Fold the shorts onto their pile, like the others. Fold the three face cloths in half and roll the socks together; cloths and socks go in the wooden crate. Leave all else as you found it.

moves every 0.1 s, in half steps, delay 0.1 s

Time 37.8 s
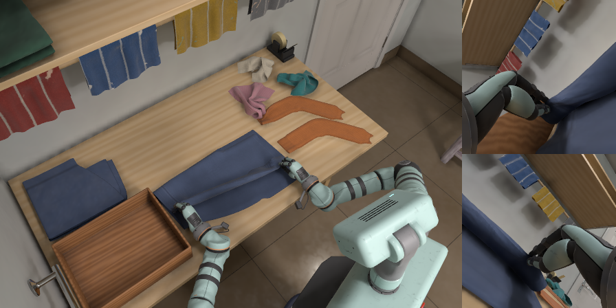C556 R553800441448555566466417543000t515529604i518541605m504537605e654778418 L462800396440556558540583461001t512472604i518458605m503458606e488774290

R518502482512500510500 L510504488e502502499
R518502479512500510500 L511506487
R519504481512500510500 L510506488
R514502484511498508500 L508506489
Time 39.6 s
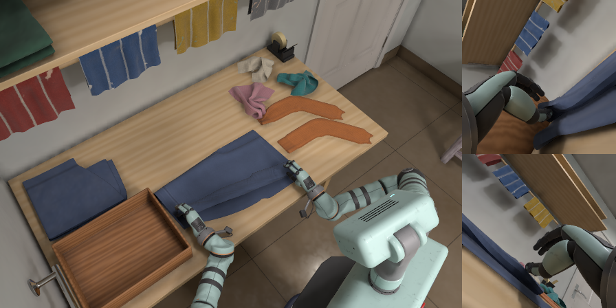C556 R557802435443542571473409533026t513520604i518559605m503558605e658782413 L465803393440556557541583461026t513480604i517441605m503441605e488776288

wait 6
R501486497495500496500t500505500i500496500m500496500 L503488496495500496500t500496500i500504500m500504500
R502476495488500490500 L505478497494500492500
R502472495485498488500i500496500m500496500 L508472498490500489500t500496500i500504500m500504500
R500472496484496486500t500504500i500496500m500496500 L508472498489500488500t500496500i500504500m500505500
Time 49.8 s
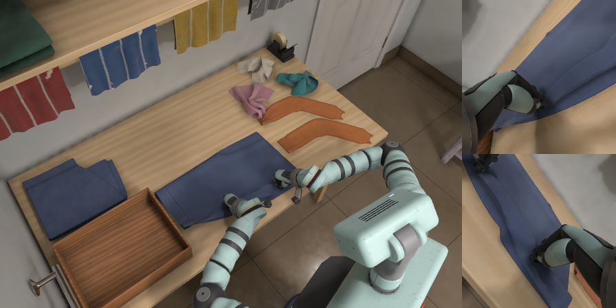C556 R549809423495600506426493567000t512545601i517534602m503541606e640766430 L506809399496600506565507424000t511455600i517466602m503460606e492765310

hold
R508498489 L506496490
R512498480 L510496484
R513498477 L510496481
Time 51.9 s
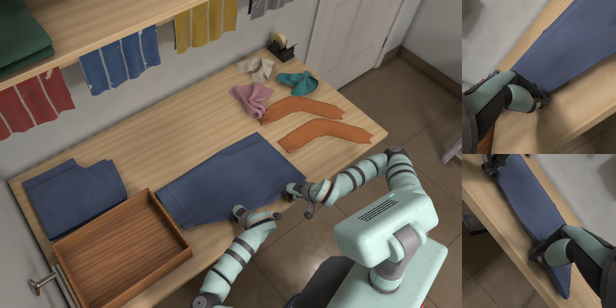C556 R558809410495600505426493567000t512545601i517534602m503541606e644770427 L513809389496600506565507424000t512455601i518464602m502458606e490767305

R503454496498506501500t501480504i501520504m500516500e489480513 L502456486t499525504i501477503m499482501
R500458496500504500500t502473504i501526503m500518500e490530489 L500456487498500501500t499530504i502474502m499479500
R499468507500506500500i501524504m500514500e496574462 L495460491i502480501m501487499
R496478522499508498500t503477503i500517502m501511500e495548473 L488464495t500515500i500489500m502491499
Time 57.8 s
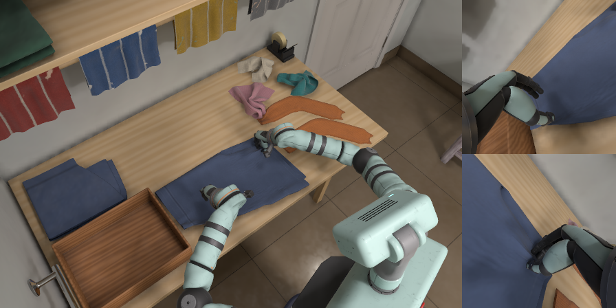C556 R534810465500600500439500579011t512524605i518548606m503547606e620773428 L491786393500600500565500424040t512487605i518434605m503434605e484752304

Rt502520494i499486495m501493496
Rt504531487i498479490m501489494
Rt504533484i498479488m501488493
Ri498479489m501489494
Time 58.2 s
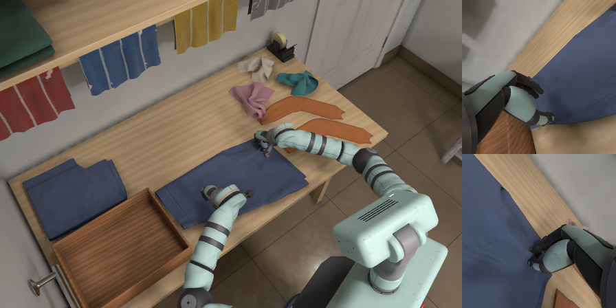C556 R534810465500600500439500579002t513529604i518544605m503544605e620773428 L491786393500600500565500424040t512487605i518434605m503434605e484752304

hold
Rt504531484m498488494
Ri498479488
Ri498478488
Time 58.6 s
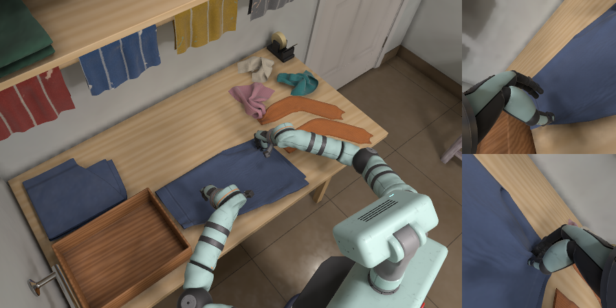C556 R534810465500600500439500579002t513529604i518543605m507544605e620773428 L491786393500600500565500424040t512487605i518434605m503434605e484752304

Rt504532483
R502500499
R501494502m497488493
R497488504
R497480506t504533483i498478488m498487493
R497476506
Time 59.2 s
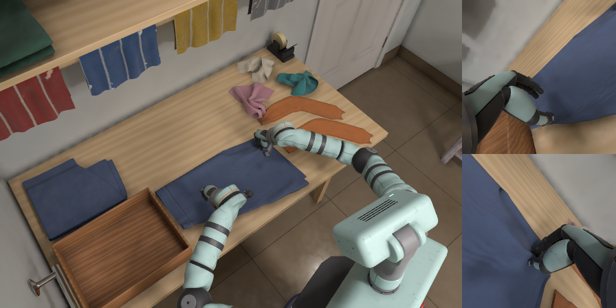C556 R533809466500600500439500579001t513529604i518543605m504543605e620773428 L491786393500600500565500424040t512487605i518434605m503434605e484752304

R497478506i498477488
R497484504t504534482i498477487m501487493
R500490500
hold
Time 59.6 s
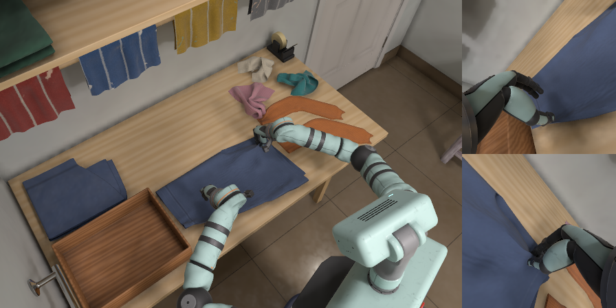C556 R533805468500600500439500579001t513529604i517542605m504542605e618771429 L491786393500600500565500424040t512487605i518434605m503434605e484752304

Ri497477487
hold
R498496501t504535482
R495494507i497477487
R490492512m502488493
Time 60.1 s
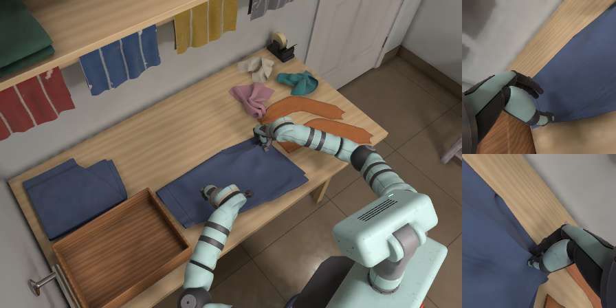C556 R532805468500600500439500579001t513528604i518542605m503541605e618771429 L491786393500600500565500424040t512487605i518434605m503434605e484752304

R488492515
R486492516
R487492514t504536481
R489492510
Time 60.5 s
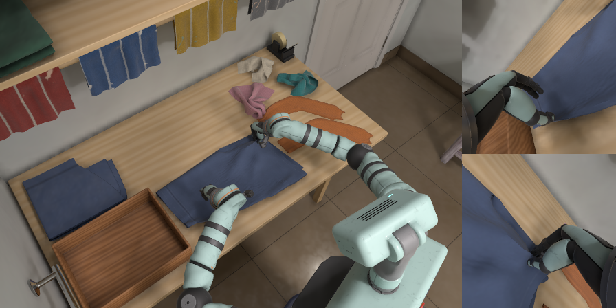C556 R530804472500600500439500579001t513529605i518542605m503542605e614769429 L491786393500600500565500424040t512487605i518434605m503434605e484752304

hold
Ri497476486m501487492
hold
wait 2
R501502497
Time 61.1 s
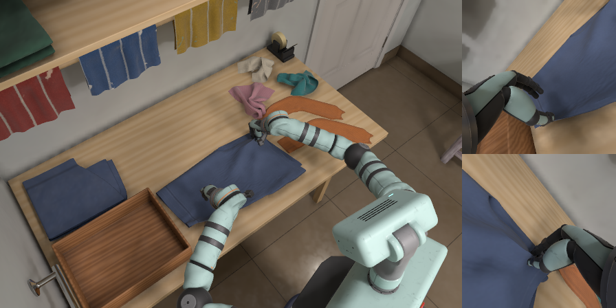C556 R528804474500600500439500579000t514529605i518542605m504542606e612769429 L491786393500600500565500424040t512487605i518434605m503434605e484752304

R501508497
R501512497
R501514497
R501512497
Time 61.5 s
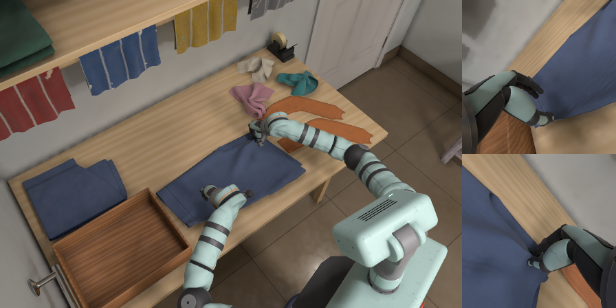C556 R528806474500600500439500579000t514529605i518542605m504542606e612770429 L491786393500600500565500424040t512487605i518434605m503434605e484752304

R501510497
hold
hold
hold
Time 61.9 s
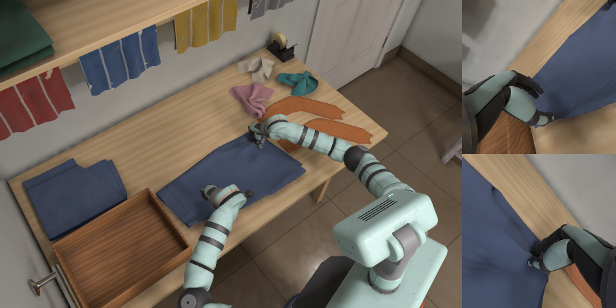C556 R528809474500600500439500579000t514529605i518542605m504542606e612771428 L491786393500600500565500424040t512487605i518434605m503434605e484752304

Rt503532484i497480489m500490494
Rt501515494i499497498m500502498
R501498497t499494499i500515500m499514500
Rt499486500i500520500m499517500
Rt499482501i500520499m498516500
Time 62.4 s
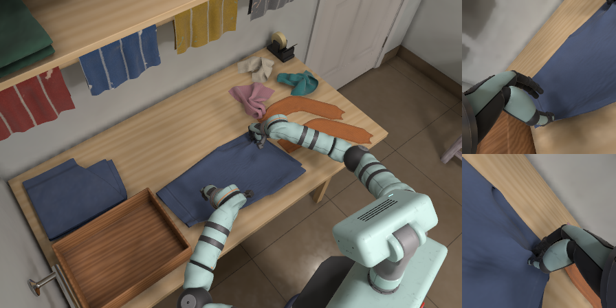C556 R528809474500600500439500579003t514531604i518546606m505547605e612771428 L491786393500600500565500424040t512487605i518434605m503434605e484752304

Ri500512500m499511500
Rt500496500i500504500
hold
Ri500499500
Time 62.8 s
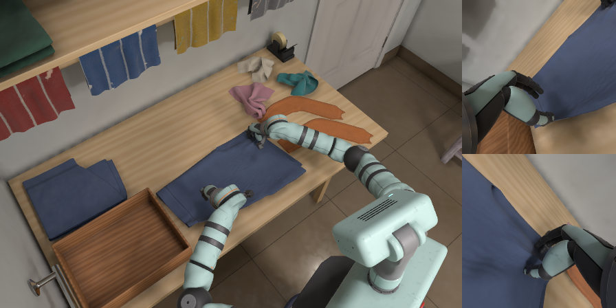C556 R528809474500600500439500579037t513514604i518565605m503563605e612771428 L491786393500600500565500424040t512487605i518434605m503434605e484752304

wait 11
R498496501
R494496505
R491496509
R491496509
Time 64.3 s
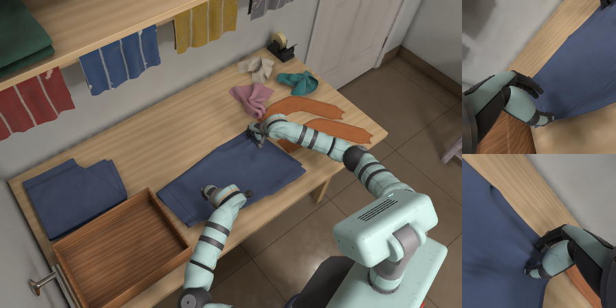C556 R528809475500600500439500579037t513515604i518564605m503564605e611770428 L491786393500600500565500424040t512487605i518434605m503434605e484752304

R491496509
R490496512
R491492509
R492486506
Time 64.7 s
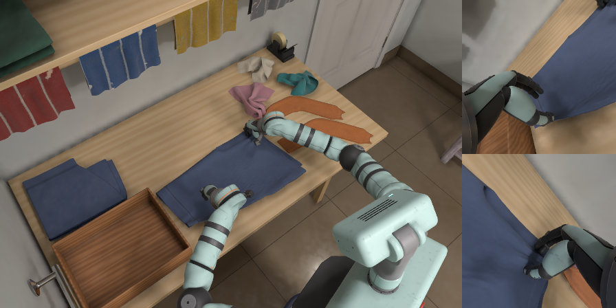C556 R525809478500600500439500579037t513515604i518564605m503564605e608769428 L491786393500600500565500424040t512487605i518434605m503434605e484752304

R496482505
R496478502
R498476501
R498476501
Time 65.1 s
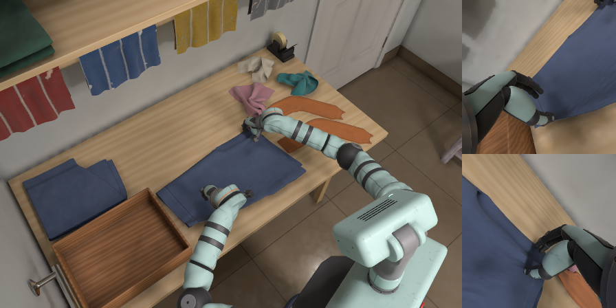C556 R524806479500600500439500579037t513515604i518564605m503564605e605767428 L491786393500600500565500424040t512487605i518434605m503434605e484752304

R498478501
R498480501
R500482500
R499484498
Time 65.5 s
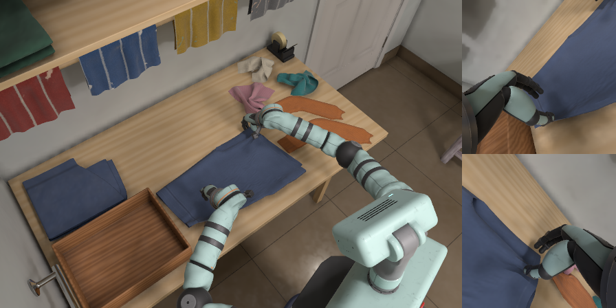C556 R523802480500600500439500579037t513515604i518564605m503564605e604765429 L491786393500600500565500424040t512487605i518434605m503434605e484752304

hold
hold
hold
R500496496 L502496495 B500500499
R496496493 L502496490500498500500 B502501497
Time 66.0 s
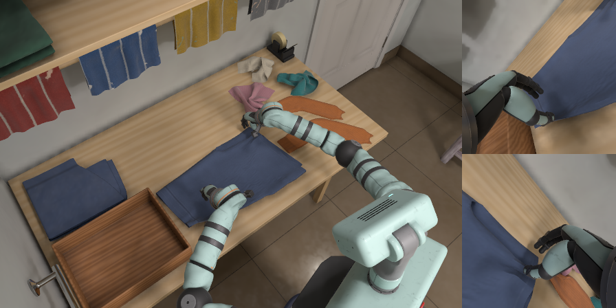C556 R523801480500600500439500579037t513515604i518564605m503564605e604765429 L491786393500600500565500424040t512487605i518434605m503434605e484752304

R494496488500498500500 L502496486 B504503493
R488496486500496500500 L500498482500496500500 B505504490
R485496483500494500500 L500500478500494500500 B506505487
R485496481500494500500 L503498476500494500500 B507506486
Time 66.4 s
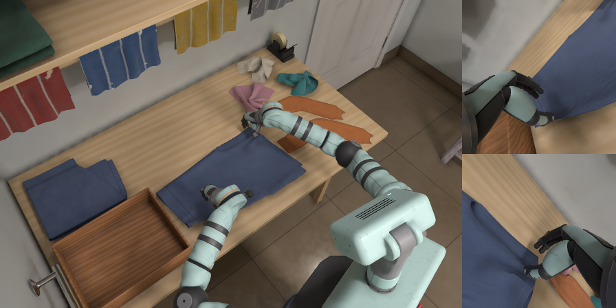C556 R523801480500600500439500580037t513515604i518564605m503564605e604765429 L491786393500600500565500424040t512487605i518434605m503434605e482752305

R485496481500494500500 L503496476500494500500 B507506486
R486494482 L501496477 B507505487
R490494485500496500500 L503496480500496500500 B506504489
R494496488500496500500 L502496486 B505504491
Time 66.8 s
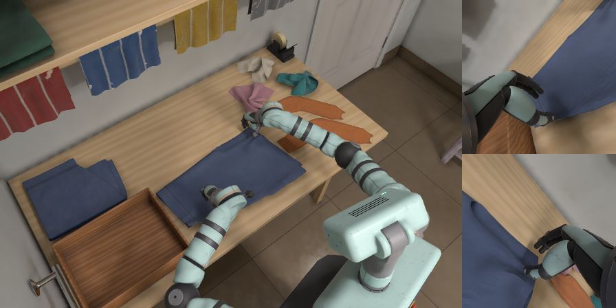C556 R523801480500600500440500580037t513515604i518564605m503564605e603765428 L491786393500600500565500424040t512487605i518434605m503434605e476752307

R498496492 L502496490 B503502495
R499496494
hold
L504496498
